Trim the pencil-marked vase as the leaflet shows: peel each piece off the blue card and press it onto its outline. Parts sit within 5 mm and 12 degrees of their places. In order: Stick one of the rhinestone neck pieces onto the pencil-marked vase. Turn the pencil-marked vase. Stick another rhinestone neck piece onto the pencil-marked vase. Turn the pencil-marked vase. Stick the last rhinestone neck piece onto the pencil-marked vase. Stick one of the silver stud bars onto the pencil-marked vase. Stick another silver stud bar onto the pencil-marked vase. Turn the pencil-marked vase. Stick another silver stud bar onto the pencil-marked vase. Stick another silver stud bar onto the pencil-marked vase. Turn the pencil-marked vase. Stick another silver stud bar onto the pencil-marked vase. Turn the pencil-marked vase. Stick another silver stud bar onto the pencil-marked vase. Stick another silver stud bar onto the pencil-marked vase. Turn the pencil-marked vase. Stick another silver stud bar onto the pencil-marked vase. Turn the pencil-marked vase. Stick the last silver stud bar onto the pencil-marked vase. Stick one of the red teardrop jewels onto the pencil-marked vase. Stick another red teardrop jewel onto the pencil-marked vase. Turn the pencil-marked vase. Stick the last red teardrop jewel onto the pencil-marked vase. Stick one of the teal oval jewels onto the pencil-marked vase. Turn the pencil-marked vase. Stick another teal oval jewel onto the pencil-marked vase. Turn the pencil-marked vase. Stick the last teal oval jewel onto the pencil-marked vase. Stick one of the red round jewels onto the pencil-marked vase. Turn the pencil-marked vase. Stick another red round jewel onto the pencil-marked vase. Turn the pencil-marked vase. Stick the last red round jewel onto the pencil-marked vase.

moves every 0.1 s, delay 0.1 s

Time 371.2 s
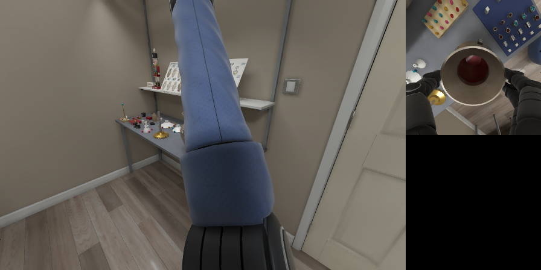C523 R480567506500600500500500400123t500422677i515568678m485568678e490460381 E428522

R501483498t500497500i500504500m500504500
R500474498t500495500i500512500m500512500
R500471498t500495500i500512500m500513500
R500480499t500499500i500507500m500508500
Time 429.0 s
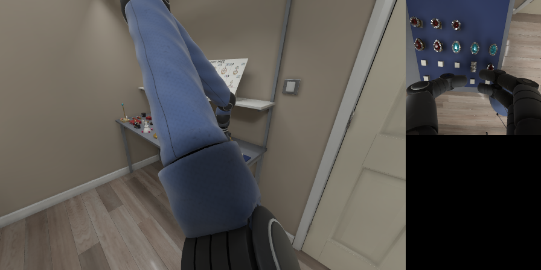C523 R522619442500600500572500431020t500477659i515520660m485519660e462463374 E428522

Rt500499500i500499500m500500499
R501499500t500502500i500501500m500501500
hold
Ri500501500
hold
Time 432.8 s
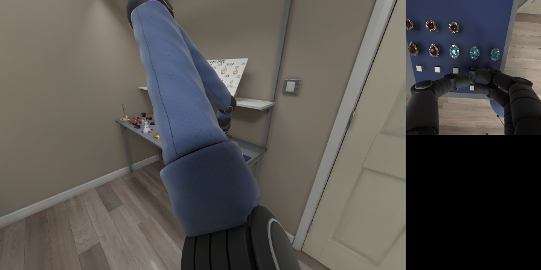C523 R523622443500600500572500430006t500483659i515512660m485512660e463466378 E428522

R478486518513500481500
R472490521516498477500
R469492521517497476500e407546461
R467495520517496477500e418547459
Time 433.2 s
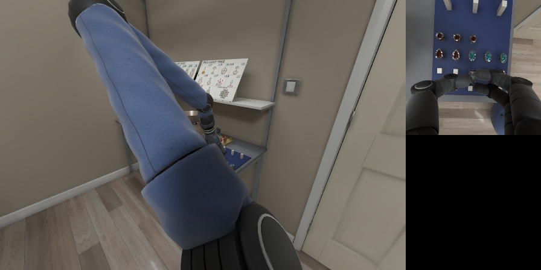C523 R516617450522596515571495430006t500483659i515512660m485512660e436472365 E428522

R466496519518495478500e426552459
R465498518518494479500e428562458
R463500517519493480500e431572457
R463502516519493481500e437578457
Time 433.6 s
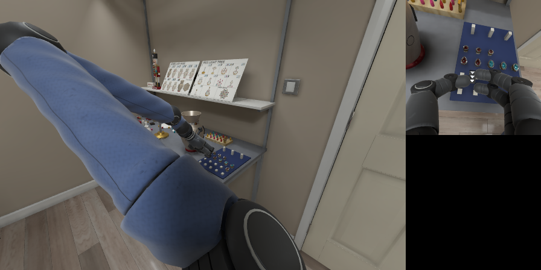C523 R502615460550576542573488433006t500483659i515512660m485512660e405492347 E428522

R464502515520492482500e445583458
R467502514520491483500
R468503514520490484500
R470503514521490486500
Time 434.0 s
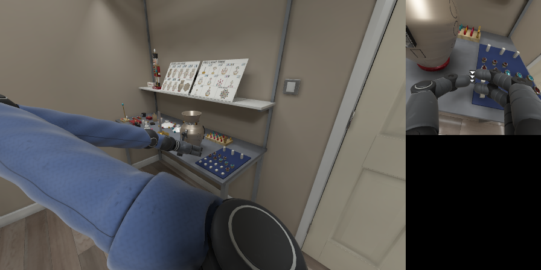C523 R489615467559551562577487438006t500483659i515512660m485512660e384522330 E428522

R472503513522490487500e479590472
R476502512522490488500
R479501512523489489500
R481501513524489490500
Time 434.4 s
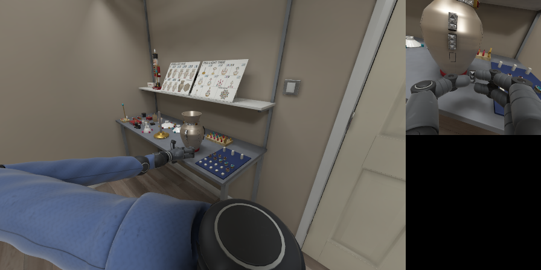C522 R476616474555516582584490446006t500483659i515512660m485512660e375556318 E428522

R484500513525490491500e509593495
R487498512524491493500
R492497510521492495500
R495497507516494497500
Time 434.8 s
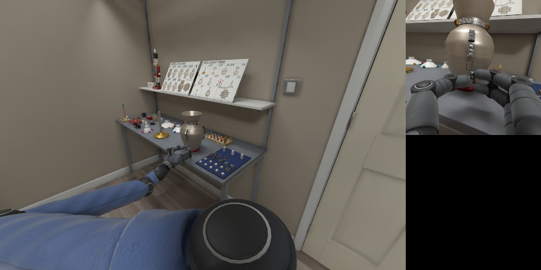C523 R469615480544483588589497455006t500483659i515512660m485512660e377590314 E428522

hold
hold
R501497499501499499500
R501499499501499499500
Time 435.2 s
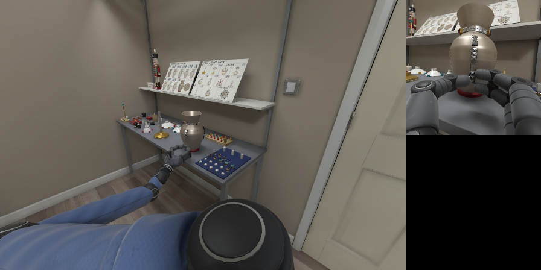C523 R468614481540473588591500458006t500483659i515512660m485512660e380603315 E428522

hold
hold
R504493507501499500500
R508489515
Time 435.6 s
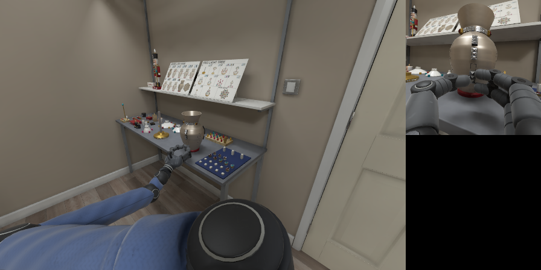C523 R468614481539472588591500459006t500483659i515512660m485512660e381604315 E428522

R509490516501499500500e505500520
R506493512
R504494508t500508495i500496498m500496498
R504495506
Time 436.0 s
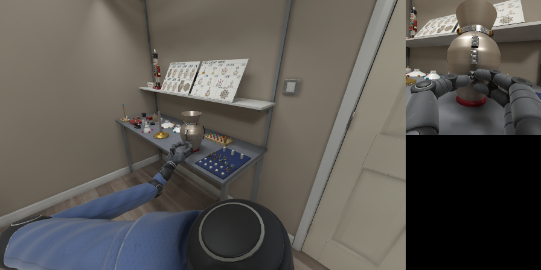C523 R471611488538471588592500460006t500483659i515512660m485512660e382604322 E428522

hold
hold
hold
hold
R501497500500500501500t500504498i500497499m500497499
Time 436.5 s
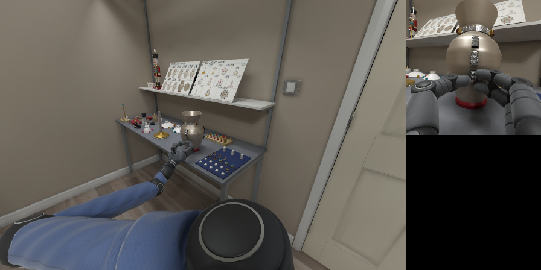C523 R471611489538471588592500460006t500483658i515512660m485512660e383605323 E428522

Rt500500501i500499500m500499500
Rt500498500i500502500m500502500
R500498499t500497500i500503500m500503500
R499499495t500496500i500505500m500505500
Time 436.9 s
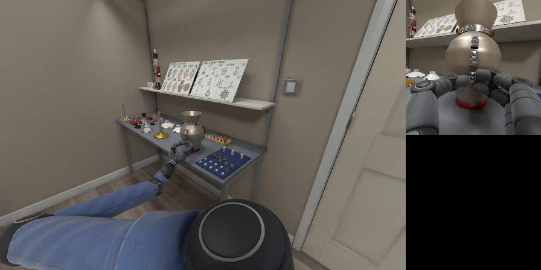C523 R471611489538472588592501460007t500483659i515512660m485512661e383604323 E428522

R497501490t500492500i500510500m500510500
R494504483t500495500i500508500
R492505480499501500500m500505500e496501483
R497505483495502501500e492485487
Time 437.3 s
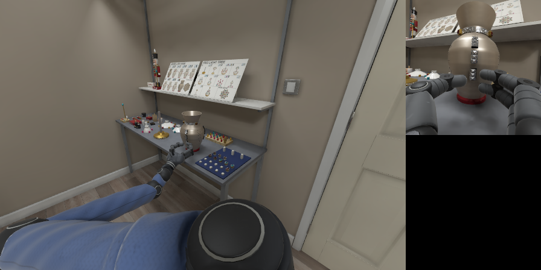C523 R469612484538472588592501460024t500476659i515522660m485522661e382605320 E428522

R503504489489503503500
R510503491482504506500
R513503490477505508500e486427503
R515501488476506509500e489415508
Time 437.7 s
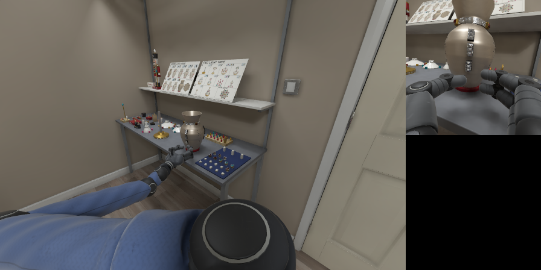C523 R471615480543490590590498456025t500475659i515523661m485523661e378592315 E428522

R516499488476507509500e495411515
R518498488476508510500e503410520
R521496488477508510500e511410526
R524494487477508511500e518410530
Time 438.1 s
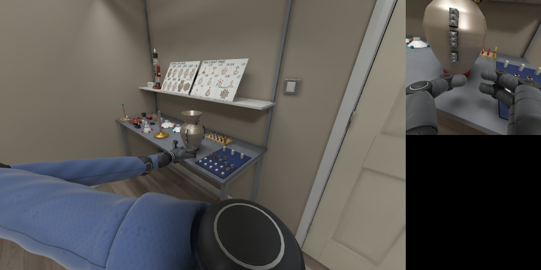C523 R479617475551525583586493449025t500475659i515523661m485523661e375558320 E428522

R526494486477508512500e526413534
R528492485477509513500e534413537
R531492483477509514500e542416541
R534491481477509514500e550421543
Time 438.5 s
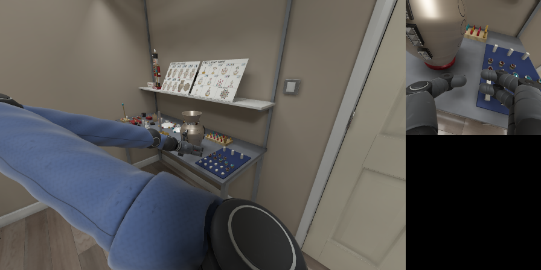C523 R489616469552557564581490443025t500475659i515523661m485523661e384523331 E428522

R537491479477509515500e557427545
R539492477478509516500e563433545
R541492475479509516500e569440546
R543495472479509517500
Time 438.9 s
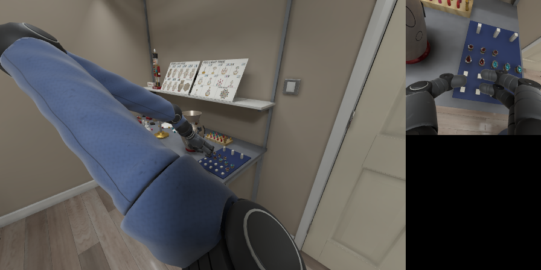C523 R502615460545580540577488438025t500475659i515523661m485523661e406492347 E428522

R545498469479508518500
R547502465480508519500e585462547
R546506462481507518500e587470545
R539508465484506516500
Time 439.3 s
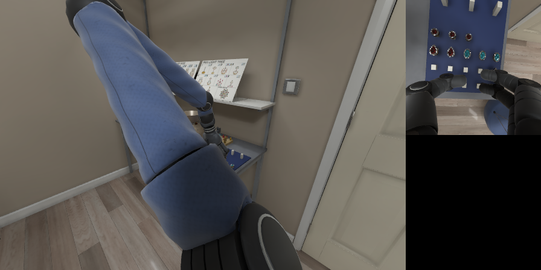C523 R518615447525596511573489433025t500475659i515523661m485523661e436472364 E428522

R529508472488504512500
R517505483493502506500
R507501493497501502500
hold
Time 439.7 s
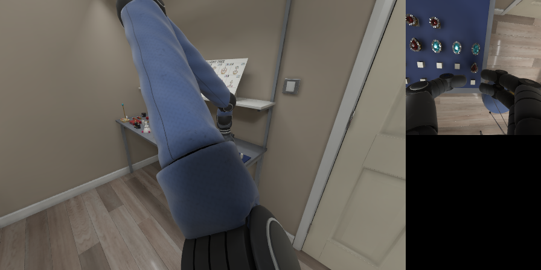C523 R529619435507599493572490431025t500475659i515523661m485523661e458465374 E428522

hold
hold
hold
R501499500
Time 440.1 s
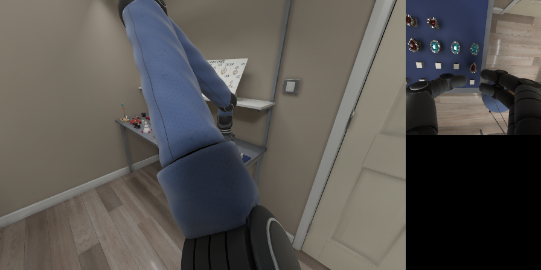C523 R529619435507599492571490431025t500475659i515523661m485523661e459465375 E428522

hold
hold
R501498499
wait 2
R505509501
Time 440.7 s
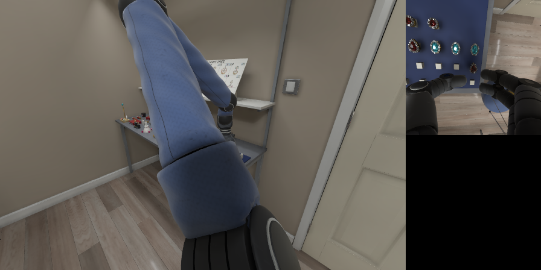C523 R530619435507599492571489431025t500475659i515523661m485523661e460465375 E428522

R508518503501500500500
R508520503
R505513501
R502507498
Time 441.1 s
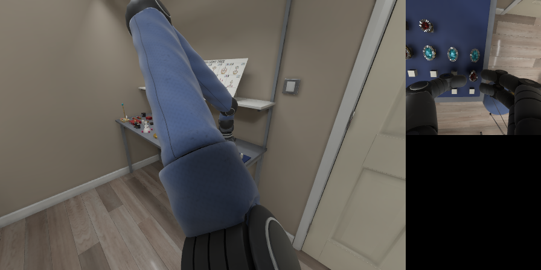C523 R532626437507599493571490431025t500475659i515523661m485523661e461469380 E428522

R501503498
R500501499
Re504502504
hold
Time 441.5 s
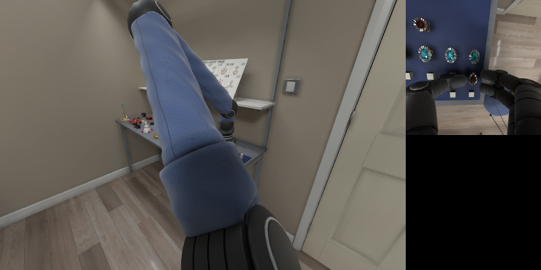C523 R532628437507599493571490431025t500475659i515523661m485523661e461471382 E428522

hold
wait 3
R500498498
hold
hold
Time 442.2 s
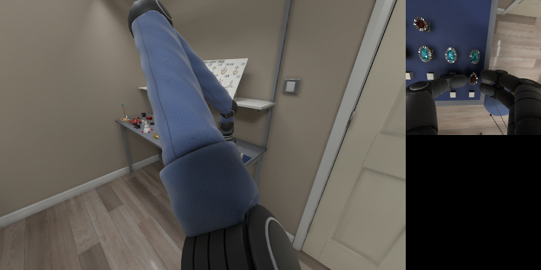C523 R532628437507599493571490431025t500475659i515523661m485523661e462470381 E428522

hold
Rt500506500i500494500m500494500
hold
Rt500505500i500494500m500494500
Rt500503500i500494500m500494500
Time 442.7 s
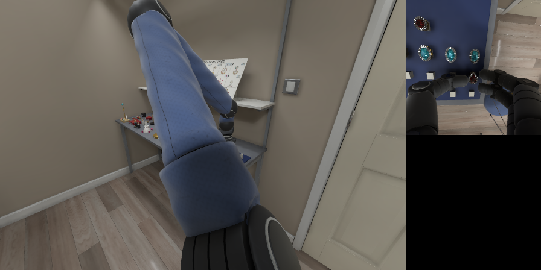C523 R532628436507599493571490431017t500480659i515519661m485519661e462470381 E428522

Rt500498500i500494500m500494500
Ri500494500m500494500
Ri500494499m500494499
Rt500501499i500499499m500499499
